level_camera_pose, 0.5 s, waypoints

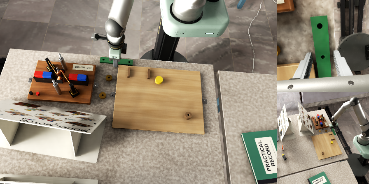R -43 919 608, 0 100 0, 7 0 100, 42. Base. Camera 923, 6 90 44, 100 -6 0
R489730402500600500507500600042 B500500500

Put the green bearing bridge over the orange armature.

R489730402500600500507500600008 B500499500
